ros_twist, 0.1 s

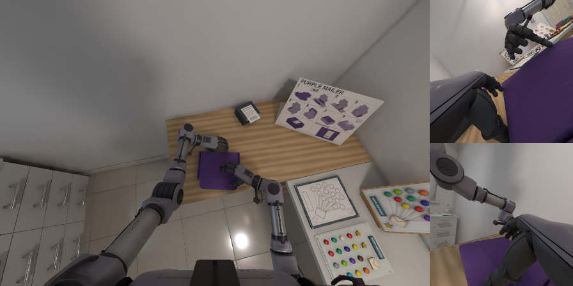R 319 -56 117, -1 71 -71, 70 51 50, 87, tips 15 -5 124, 25 97 125, 5 97 125, -15 97 122, -38 94 107. L 482 -26 55, -5 -51 -86, 9 86 -51, 80, tips 15 0 124, 25 -97 125, 5 -93 125, -15 -93 122, -38 -92 108. Base. Head 0 69. Camera 216 0 856, 36 0 -93, 0 -100 0

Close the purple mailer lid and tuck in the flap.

right_twist: {linear: {x: -0.033, y: -0.002, z: -0.128}, angular: {x: 0.24, y: -0.25, z: 0.12}}
right_gripper: {position: 0.088}
right_thumb: {thumb_x: 0.000, thumb_y: 0.000, thumb_z: 0.000}
right_index: {index_x: 0.000, index_y: 0.000, index_z: 0.000}
right_middle: {middle_x: 0.000, middle_y: 0.000, middle_z: 0.000}
right_ring: {ring_x: 0.000, ring_y: 0.000, ring_z: 0.000}
right_little: {little_x: 0.000, little_y: 0.000, little_z: 0.000}
left_twist: {linear: {x: -0.003, y: 0.000, z: -0.005}, angular: {x: 0.00, y: 0.00, z: 0.00}}
left_gripper: {position: 0.077}
left_thumb: {thumb_x: 0.000, thumb_y: 0.000, thumb_z: 0.000}
left_index: {index_x: 0.000, index_y: 0.000, index_z: 0.000}
left_middle: {middle_x: 0.000, middle_y: 0.000, middle_z: 0.000}
left_ring: {ring_x: 0.000, ring_y: 0.000, ring_z: 0.000}
left_little: {little_x: 0.000, little_y: 0.000, little_z: 0.000}
cmd_vel: {linear: {x: 0.000, y: 0.000}, angular: {z: 0.00}}
head: {pan: 0.00, tilt: 0.00}
